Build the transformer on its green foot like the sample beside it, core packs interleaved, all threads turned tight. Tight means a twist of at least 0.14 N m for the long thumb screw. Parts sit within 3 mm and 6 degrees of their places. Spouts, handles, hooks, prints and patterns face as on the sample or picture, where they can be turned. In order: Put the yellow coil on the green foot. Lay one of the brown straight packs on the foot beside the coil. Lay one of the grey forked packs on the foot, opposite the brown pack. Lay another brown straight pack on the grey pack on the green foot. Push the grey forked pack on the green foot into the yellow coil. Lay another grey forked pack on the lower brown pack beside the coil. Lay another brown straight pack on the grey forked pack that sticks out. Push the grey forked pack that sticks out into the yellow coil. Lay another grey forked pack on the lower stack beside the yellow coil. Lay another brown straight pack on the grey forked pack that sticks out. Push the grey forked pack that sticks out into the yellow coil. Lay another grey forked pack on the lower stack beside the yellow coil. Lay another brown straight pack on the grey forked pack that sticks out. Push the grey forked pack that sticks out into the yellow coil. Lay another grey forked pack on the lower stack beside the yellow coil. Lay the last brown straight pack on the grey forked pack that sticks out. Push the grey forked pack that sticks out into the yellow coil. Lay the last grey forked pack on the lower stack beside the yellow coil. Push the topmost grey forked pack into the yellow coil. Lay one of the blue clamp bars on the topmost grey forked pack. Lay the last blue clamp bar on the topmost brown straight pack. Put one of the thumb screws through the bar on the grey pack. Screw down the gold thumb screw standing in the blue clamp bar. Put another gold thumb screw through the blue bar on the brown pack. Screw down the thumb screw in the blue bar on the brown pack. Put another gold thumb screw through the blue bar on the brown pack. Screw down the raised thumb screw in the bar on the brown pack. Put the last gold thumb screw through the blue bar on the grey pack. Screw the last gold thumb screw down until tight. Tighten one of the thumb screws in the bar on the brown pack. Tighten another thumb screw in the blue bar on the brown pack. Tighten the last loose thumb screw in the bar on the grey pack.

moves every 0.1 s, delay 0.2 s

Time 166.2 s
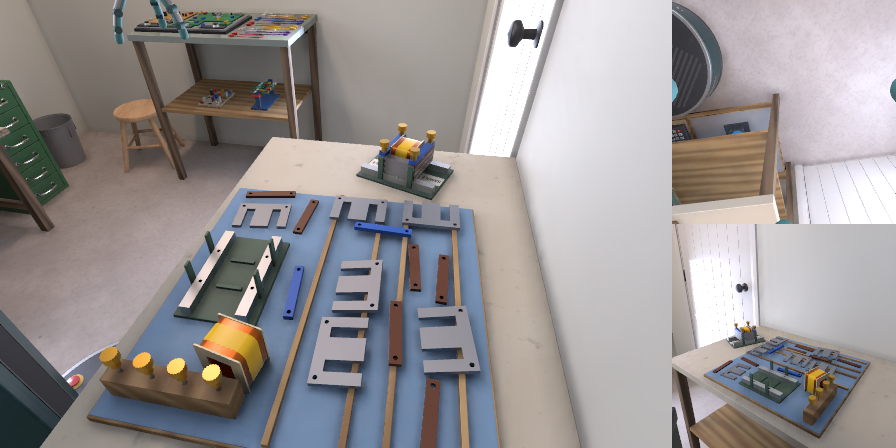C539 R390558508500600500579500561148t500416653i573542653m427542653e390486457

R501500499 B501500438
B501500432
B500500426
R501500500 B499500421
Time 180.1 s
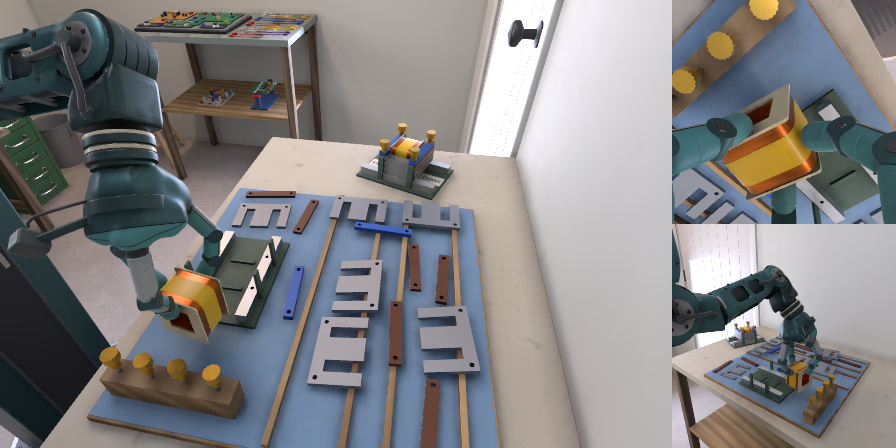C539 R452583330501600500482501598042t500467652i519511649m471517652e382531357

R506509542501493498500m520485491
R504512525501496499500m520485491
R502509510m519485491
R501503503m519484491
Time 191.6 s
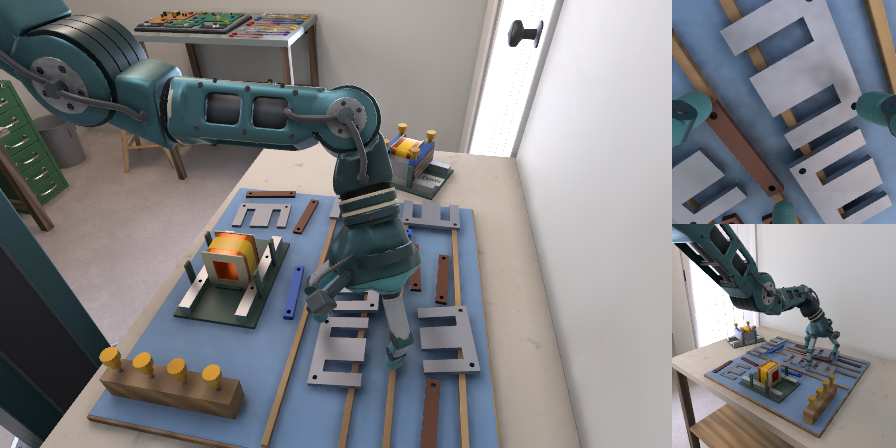C539 R508602328499600500461499592106t500438653i553531653m447531653e438531351

R501502500t500509500i493496500m507496500
Rt500512500i490494500m510494500
R500501501i491495500m509495500
Rt500502500
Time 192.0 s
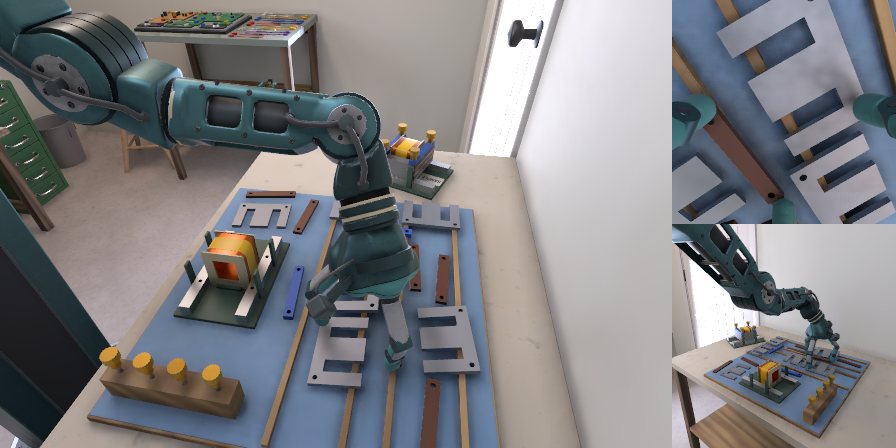C539 R508603328499600500461499592101t500441653i551530653m449530653e438530351

Rt500509499i489494498m515492498
Rt500515499i483490497m521488497
Rt500516498
Rt500522497i486492497m525485495
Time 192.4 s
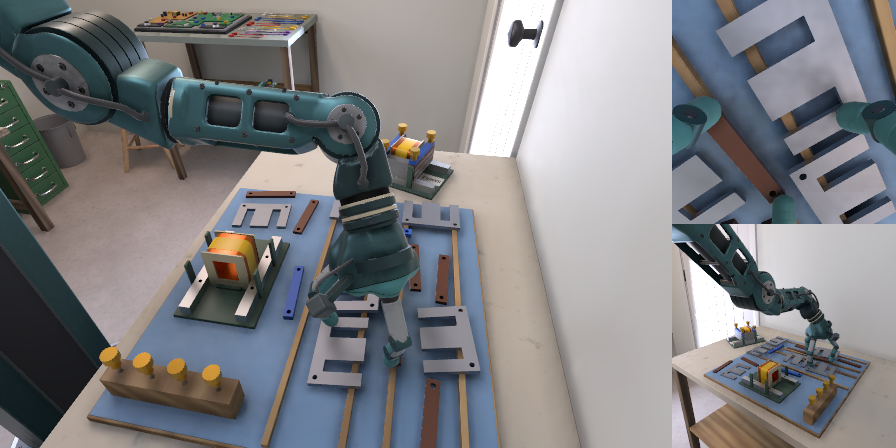C539 R508603328499600500461500592087t500445653i539522652m453527653e438530352

Ri492496498
Rt500521497
hold
R500500500
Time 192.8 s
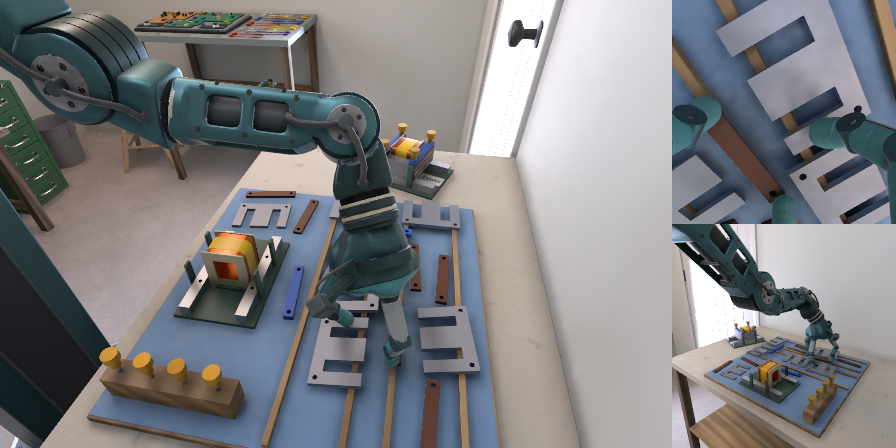C539 R508603328499600500461500592075t500445653i523514649m452527653e438530352

R500499500
R500497500
R500494500
R500491499
R500489499
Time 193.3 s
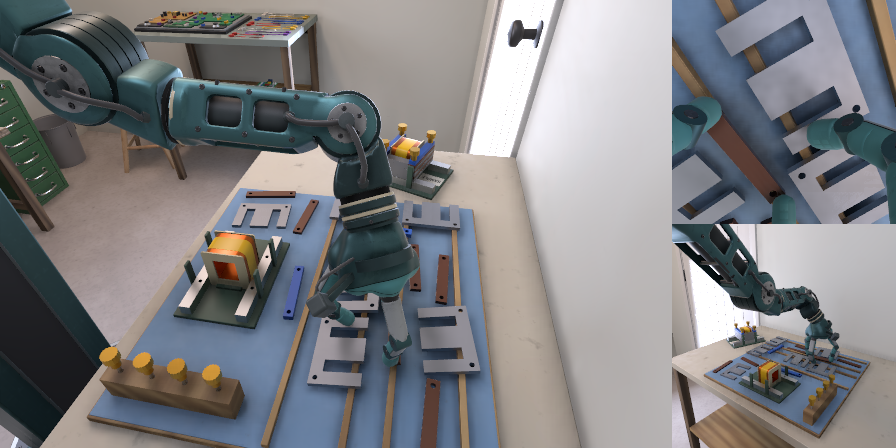C539 R508603328498600500461499592074t500445652i523513648m452527653e438530352

R500489500
R500490500
R500494500
hold
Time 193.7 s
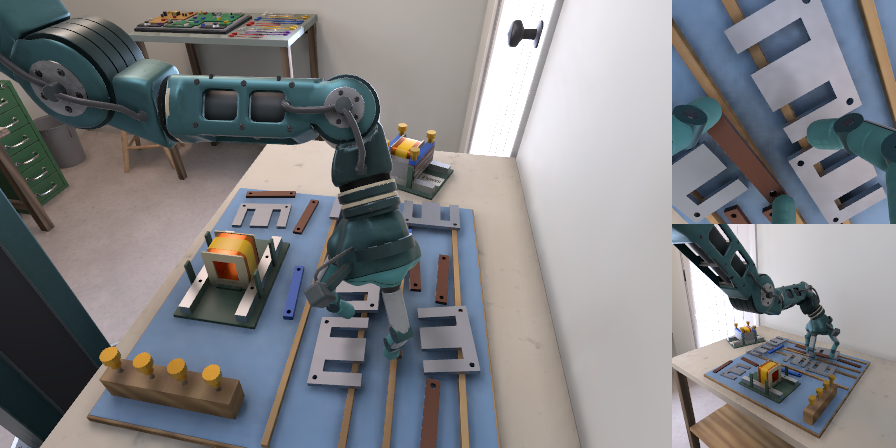C539 R508599328499600500461499592074t500445652i523513648m452527653e437531352

hold
R497498495500508500500
R494497490500518499500
R494496487500530498500
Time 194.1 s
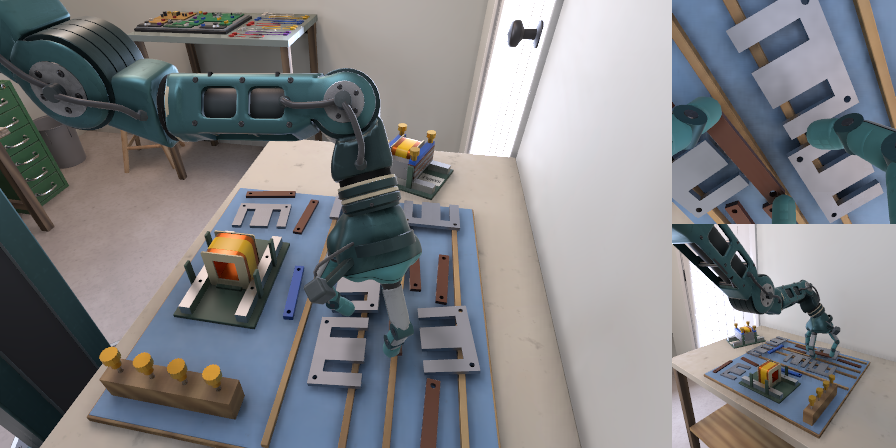C539 R508598328498600500462499592074t500445652i523513648m452527653e437532352

R496496487499539496500
R498496489499544493500
R500498491500544490500
R499498492501544489500
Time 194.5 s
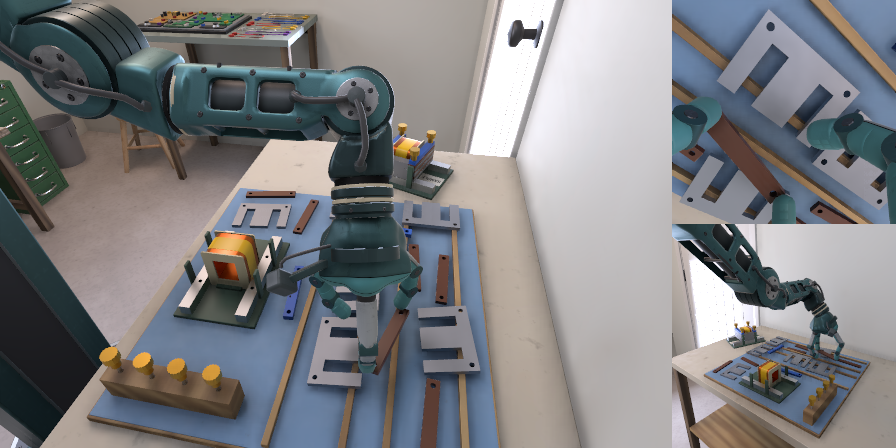C539 R506596324502600500499500600074t500445652i523513648m452527653e440528350

R498497492502544488500
R497498492503544489500
R496499493504544490500
R496499494506544491500i501500500m525484495
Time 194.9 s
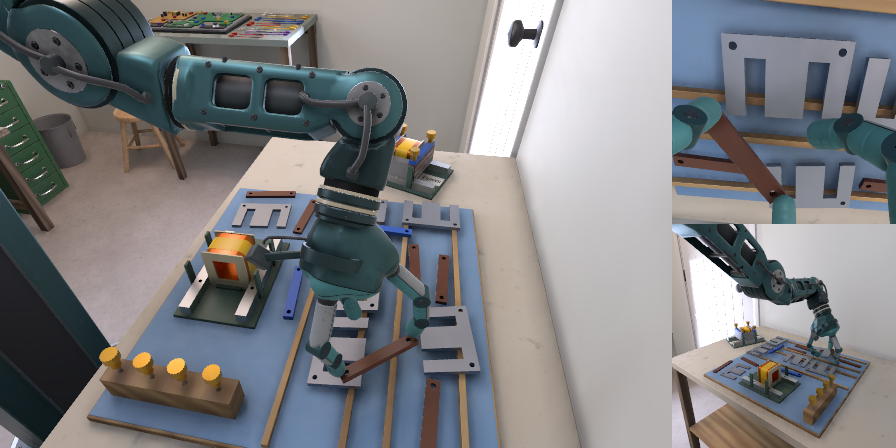C539 R506595320516599496558494581074t500445652i523513648m452527653e443524347

R495499495508545492500m525484495
R495498495509545493500m525484495
R494498495510544494500m525484495
R495499495511544495500m525484495
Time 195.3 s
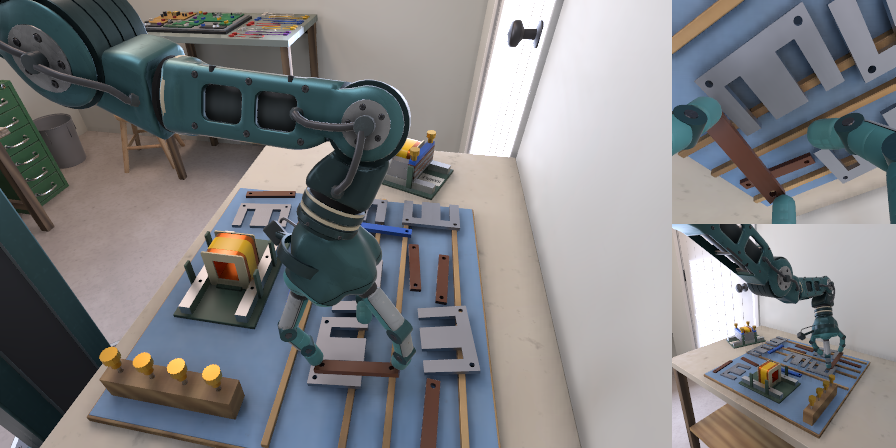C539 R504595318525596490593479530074t500445652i523513648m452527653e444522343

R495500495512544496500m525484495
R497499494512544497500m525484495
R498499494512544497500m525484495
R496499496512544497500m525484495
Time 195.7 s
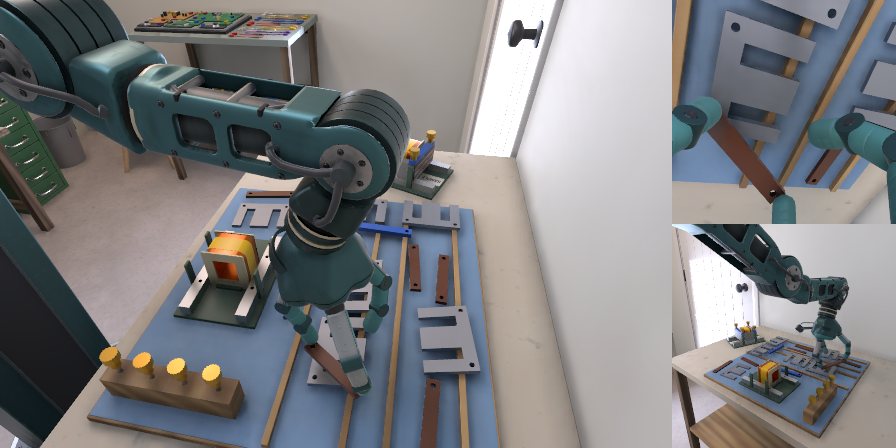C539 R502595315525596489587473459074t500445652i523513648m452527653e442522337

R491500498512544498500m525484495
R482500501513544499500m525484495
R475500504513544500500m525484495
R469501506512544501500m525484495
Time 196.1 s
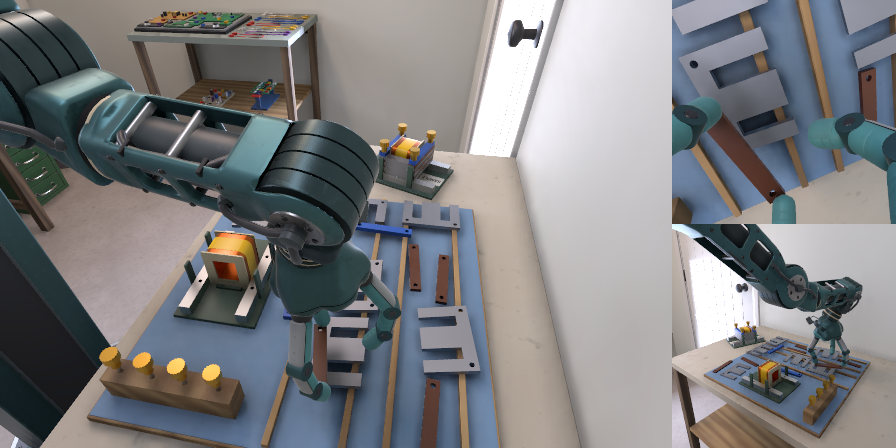C539 R500595314522597490551480416074t500445652i523513648m452527653e437526332

R467501508512544501500m525484494
R463502511512544503500m525483494
R458502513511544505500m525483495
R453502516510544507500m525483495
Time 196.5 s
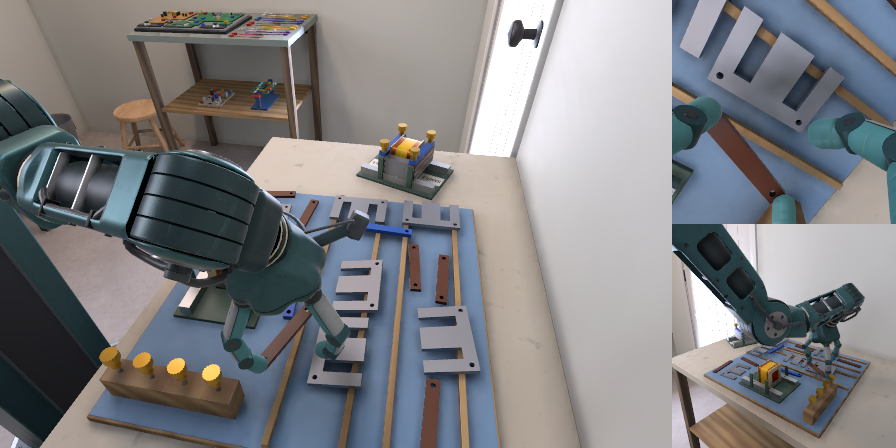C539 R487595317516599496483499402074t500445652i523513648m452528653e420541334

R449502519510544508500m525483494
R449504521508543508500m525483494
R454505521507541508500m525483494
R467507519504532506500m525483495
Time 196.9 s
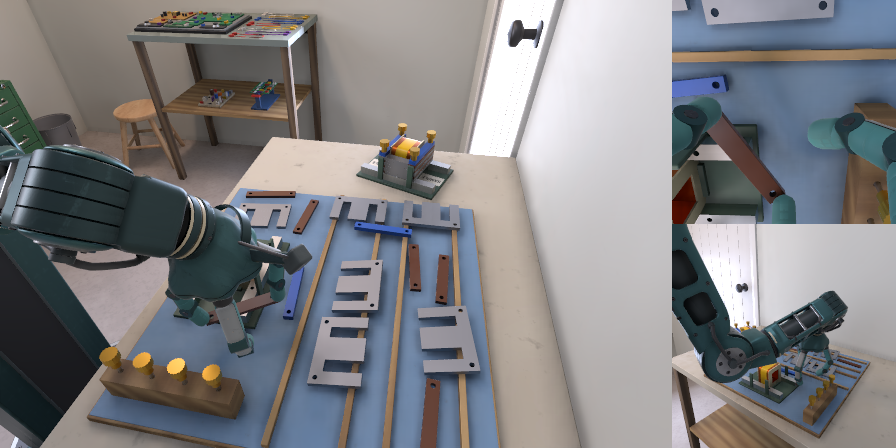C539 R467596324506600504428507431074t500445652i523513648m452528653e399552344

R482507515502522504500m525483495
R493505509501511502500m525483494
Rm525483494
Rm525483494
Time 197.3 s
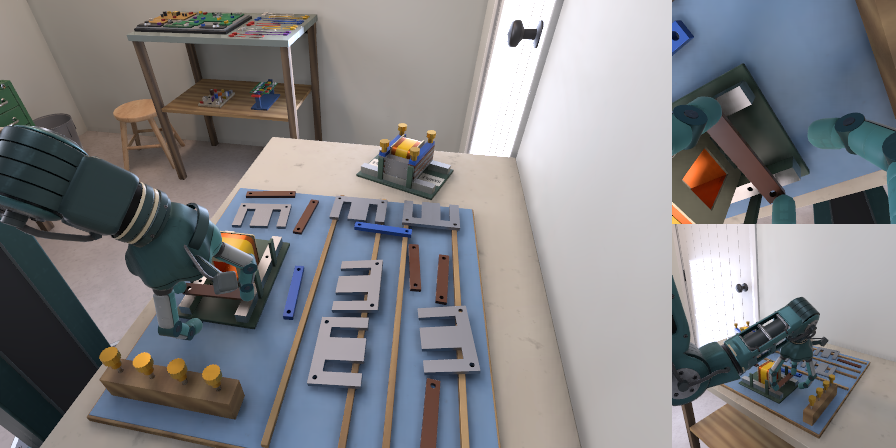C539 R455599332502600508406504467074t500445652i523513648m452528653e383556354

Rm525483494
R500500500500500500500m525483494
R501501501500503500500m525483494
R501502503499506500500m525483494
R501503504m525483494
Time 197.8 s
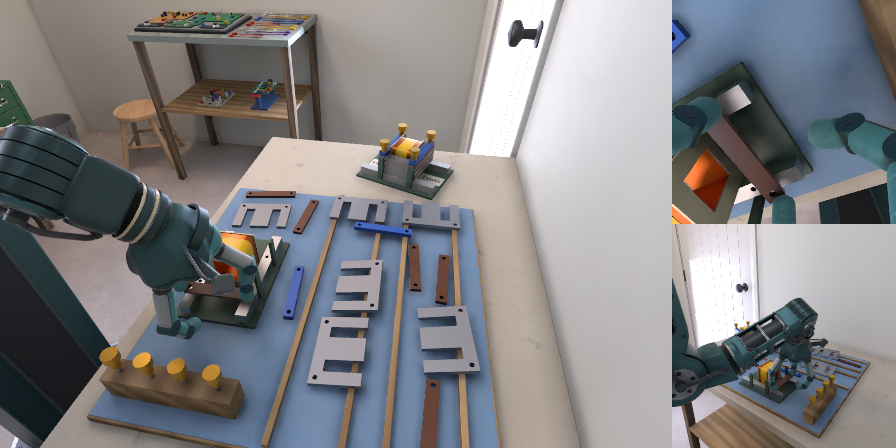C539 R455599332502600508405504468074t500445652i523513648m452528653e382556355

R500502505500502500500m525483494
R499501504m525483494
Rm525483494
R500500502500497500500m525483494
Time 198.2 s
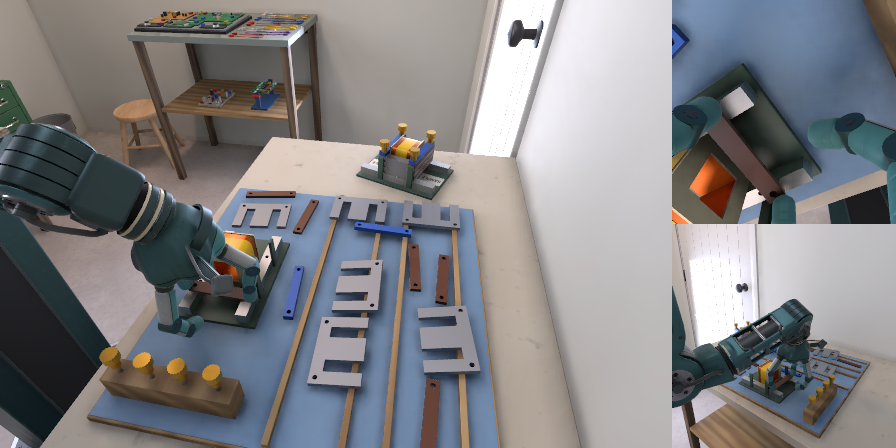C539 R455600333502600507404504473074t500445652i523513648m452528653e381556356

R501500502500494500500m525483494
R502500502500495500500m525483494
Rm525483494
R501500501m525483494
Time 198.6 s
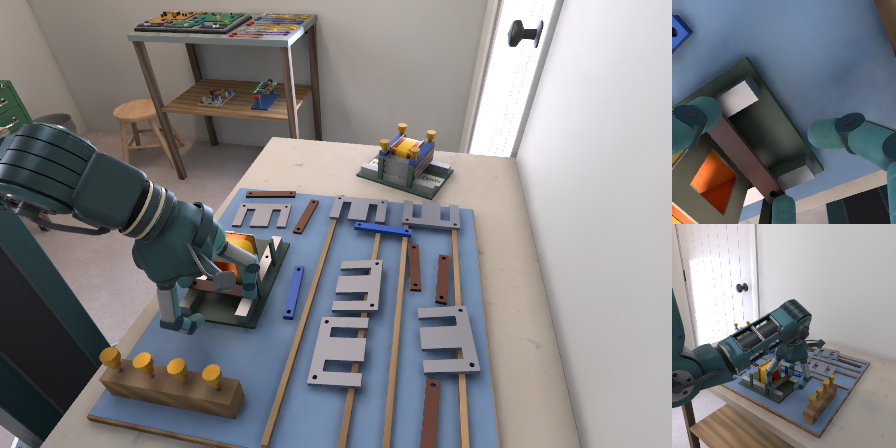C539 R455600334501600507405504470074t500445652i523513648m452528653e381556356

Rm525483494
Rm525483494
Rm525483494
Rm524483494
Rm525483494
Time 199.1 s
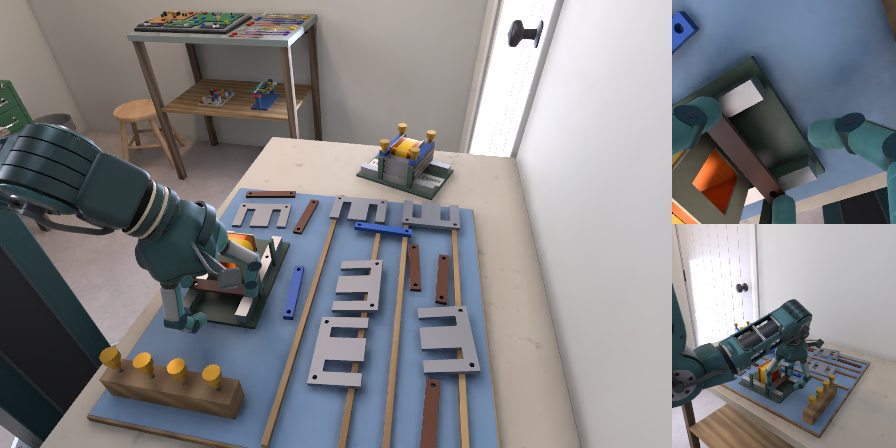C539 R455600335501600508405504468074t500445652i523513648m452528653e381556356

Rt500516498m519487497
R500500500t500505500m506495500
Rt500499500i500500501m499500500
Rt500498500i501501502m499501500
Rt500497500i502501502m498501500
Rt500497500i503501502m497502500
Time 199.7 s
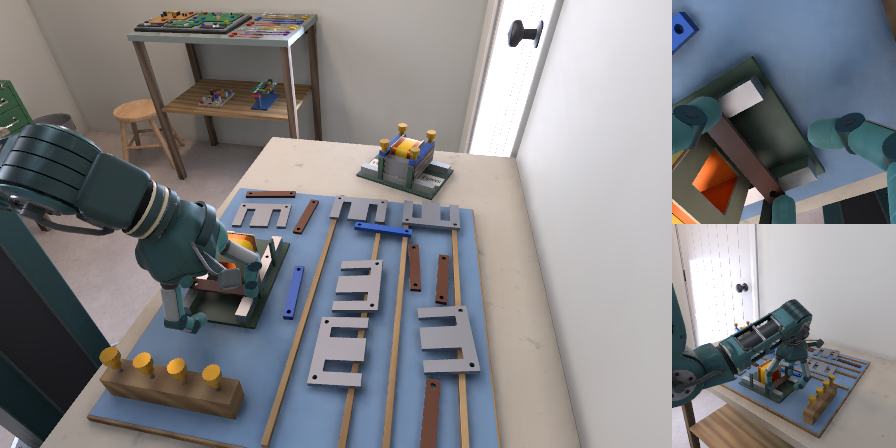C539 R455600335501600508405504468075t500445652i523513648m452528653e381556356

Rt500494500i508505502m494503500
Rt500496500i519511503
Rt500499500i522512502m498501500
Ri518510501m501500500
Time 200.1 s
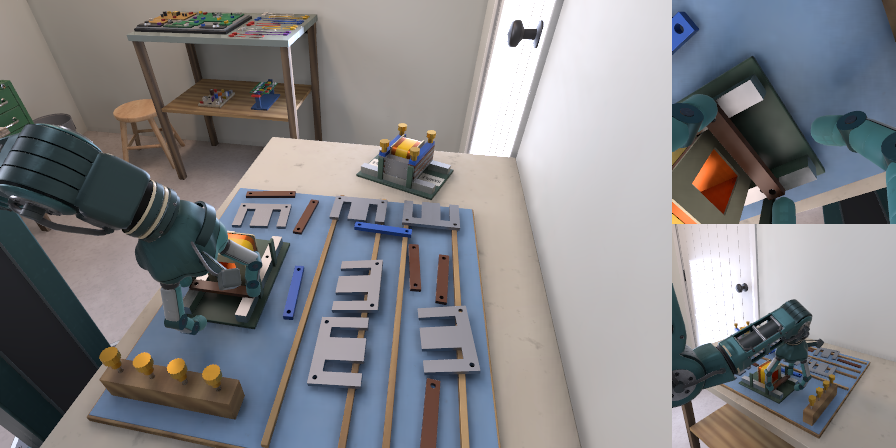C539 R455600335501600508405504468082t500441653i527515651m449529653e381556356

Ri511506499
hold
Ri503502499
hold
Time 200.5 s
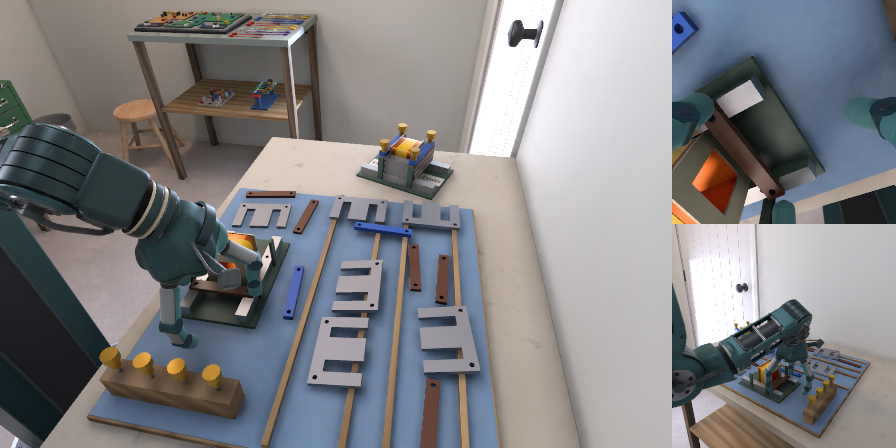C539 R455600335501600508405504468101t500440653i548528653m447530653e381556356

hold
R500492499506500499500t500495500i505503500m496502500
R501484501513500498500t500492500i508505500m493504500
R503484511520500496500
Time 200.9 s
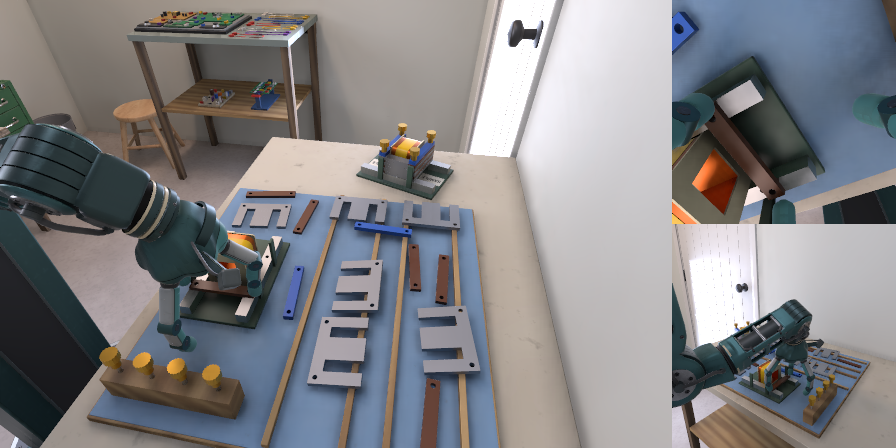C539 R455600335501600508405504468103t500440653i551530652m448530653e381556356

R505491524524499495500t500495500m494503499
R507497538521500496500t500497500m493504499
R508503541511501499500t500499500
R506503535504500500500m499500500
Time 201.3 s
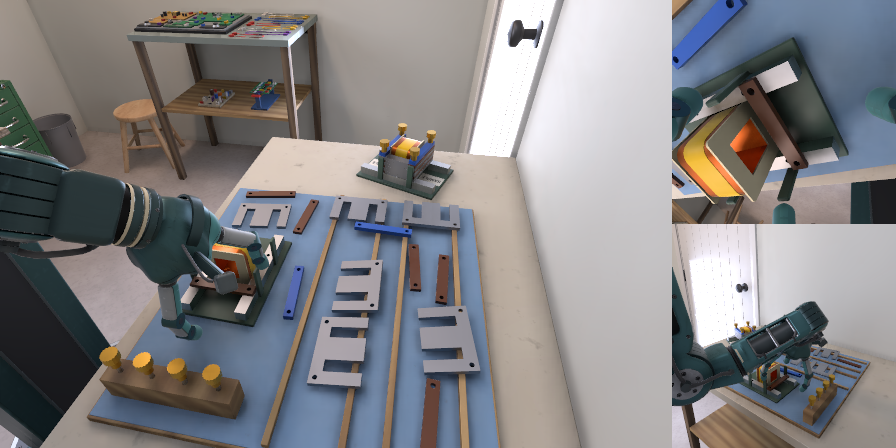C539 R457594341507593536406519470118t500432653i559534652m442533653e384556353

R504501522
R502500513
R501500509
R501500507
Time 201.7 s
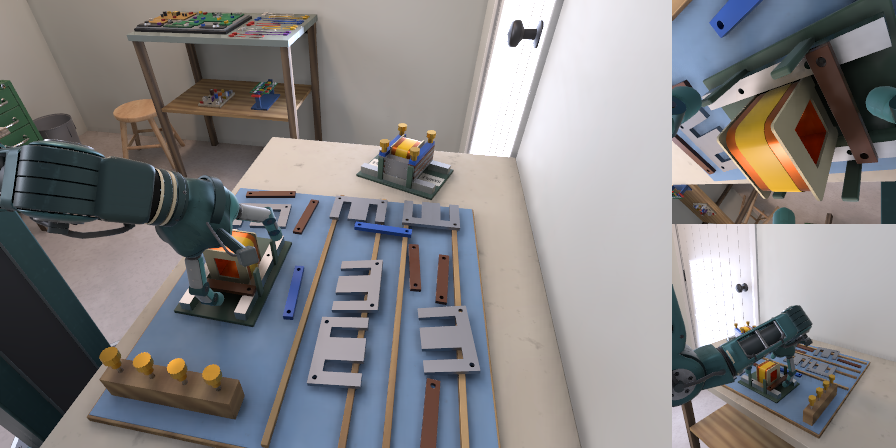C539 R459595354507591541406521471120t500431653i559534652m440535653e381556356

R501501506
R501501504
hold
hold
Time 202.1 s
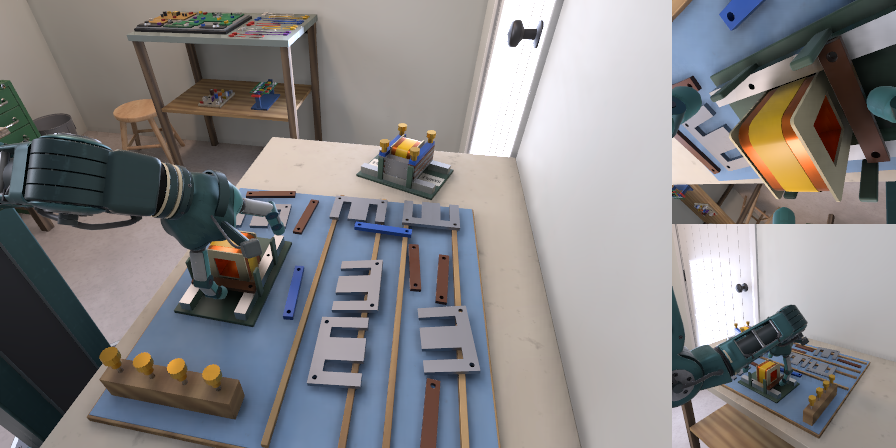C539 R460595357508591541406521472121t500432653i560534652m440535653e380556357

hold
R499500499501502500500
R498500499500504500500
R498500501
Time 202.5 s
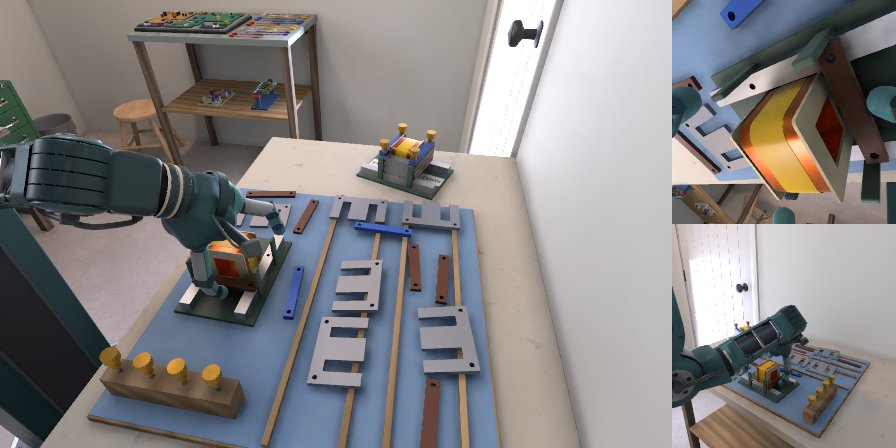C539 R460596357508591541406521472121t500432653i560534652m440535653e380556357

R499500502
R501500501
R503500500
R504500500
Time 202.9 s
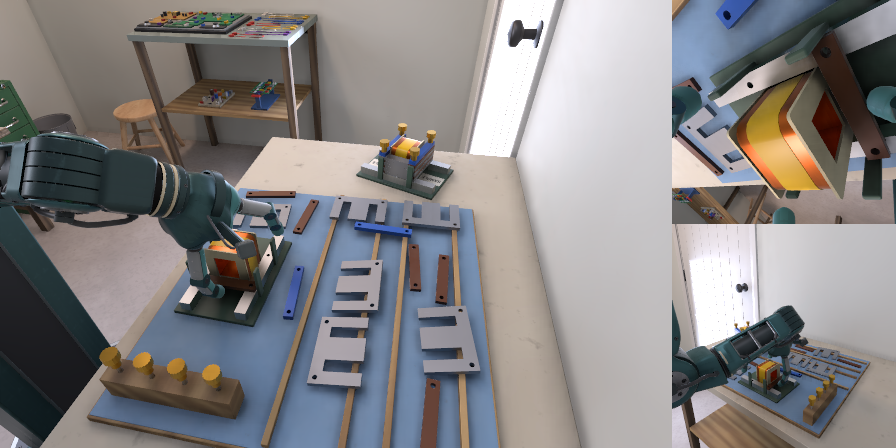C539 R459596357509591541405521475121t500432653i560534652m440535653e379556357

R503500501
R501500502
R499500503
hold
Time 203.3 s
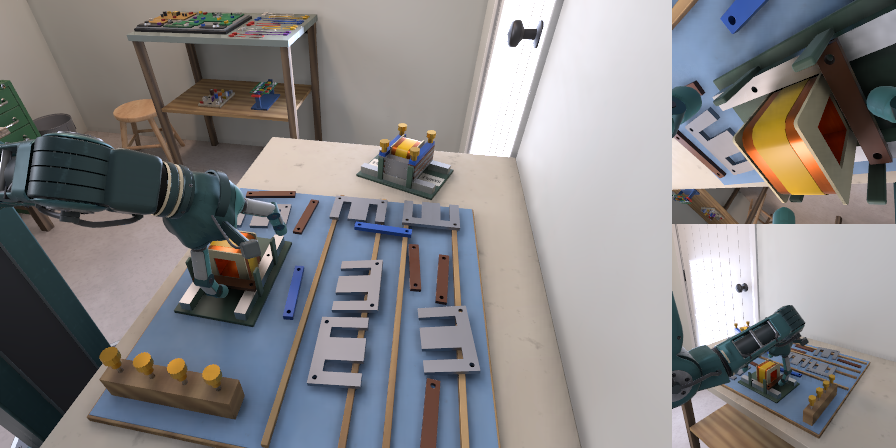C539 R461596357509591541405521475121t500432653i560534652m440535653e379556357

R499500501
hold
hold
R498489493t500503500i497498500m502499500
R497479486498500500500t500505500i495497500m504498500
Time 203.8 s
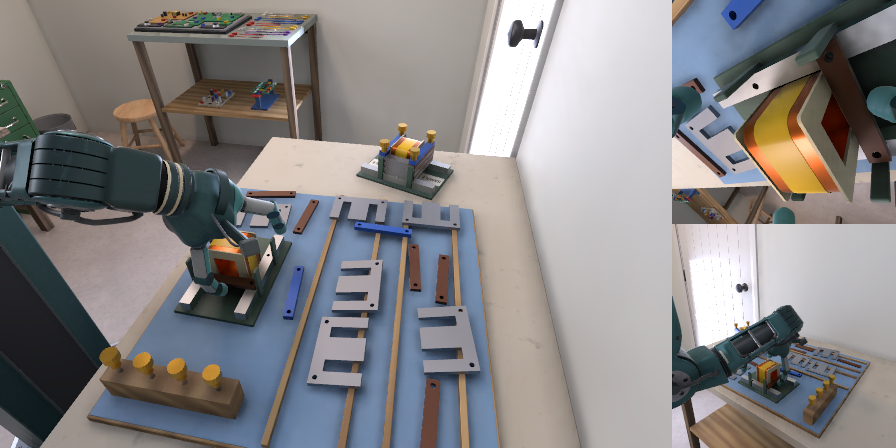C539 R460596358509591541405521475121t500432653i560534652m440535653e379556357

R497473487495500501500
R498474492493500502500i496498500m504498500
R499482497494500502500m504498500
Rt500501500
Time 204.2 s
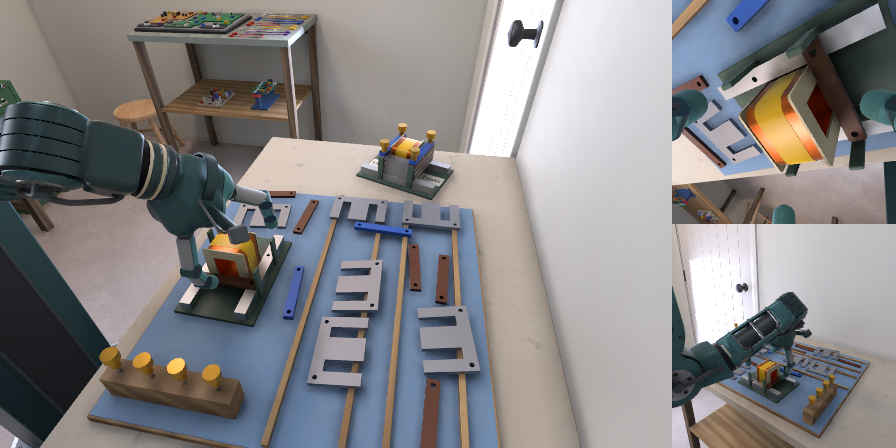C539 R459589354509592538405520474113t500436653i556532652m443533653e381556356

R500499501500500500500t500499500i497498500
Rt500506500i490494500m509495500
Rt500501500i499499500m501499500
Rt500501500i503502500m498501500
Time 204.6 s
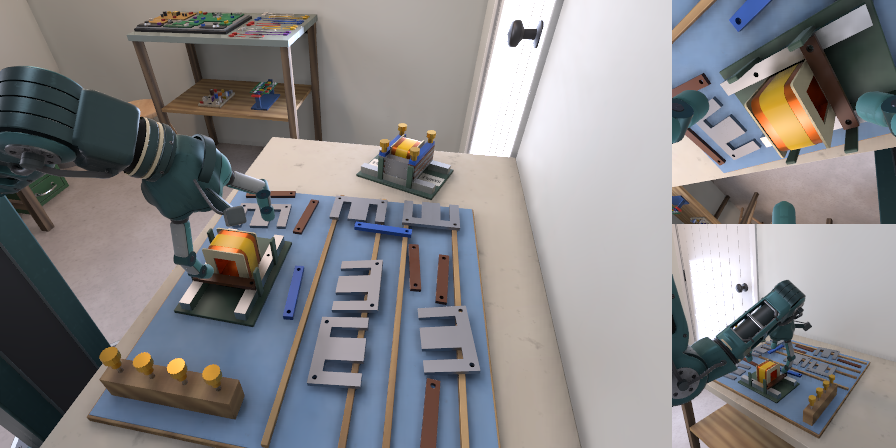C539 R459584353508594533405517474107t500436653i552530652m447531653e382556356

Rt500495501i508505501m493504501
Rt500493501i512507501m488507501
Rt500483501i516509501m484509501
Rt500482499i513508500m484509499
